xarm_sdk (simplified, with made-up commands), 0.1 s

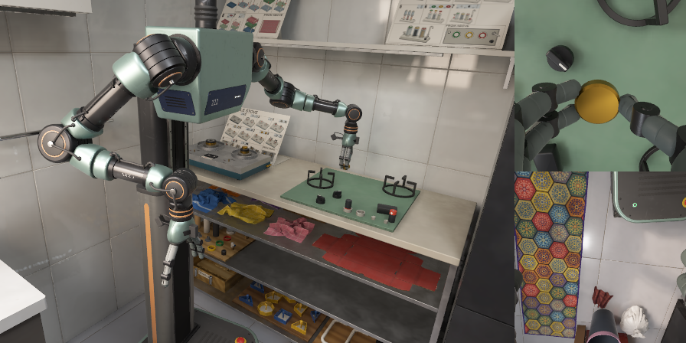R 152 -275 868, 1 0 -100, 0 100 0, 126, tips 0 -75 146, 12 74 147, -12 74 147. L 392 641 933, 0 0 -100, 7 100 0, 29, tips 0 23 145, 12 -23 146, -12 -24 146. Base. Camera 649 -949 1446, -38 86 -34, 91 42 5
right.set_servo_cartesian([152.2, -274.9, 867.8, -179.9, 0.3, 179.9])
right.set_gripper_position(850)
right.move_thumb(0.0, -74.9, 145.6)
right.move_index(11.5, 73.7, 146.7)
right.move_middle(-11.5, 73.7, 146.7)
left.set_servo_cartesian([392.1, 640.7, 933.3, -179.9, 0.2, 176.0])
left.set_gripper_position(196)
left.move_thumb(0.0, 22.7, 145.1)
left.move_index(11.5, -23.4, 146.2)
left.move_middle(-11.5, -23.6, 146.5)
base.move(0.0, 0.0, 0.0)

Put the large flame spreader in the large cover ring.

right.set_servo_cartesian([152.3, -275.2, 867.7, -180.0, 0.2, 179.9])
right.move_index(11.5, 73.6, 146.8)
right.move_middle(-11.5, 73.6, 146.8)
left.set_servo_cartesian([391.8, 652.6, 937.8, -180.0, 0.2, 175.4])
left.set_gripper_position(95)
left.move_thumb(0.0, 6.1, 139.3)
left.move_index(11.5, -9.8, 142.3)
left.move_middle(-11.5, -9.9, 142.5)
base.move(-0.1, 0.0, 0.0)
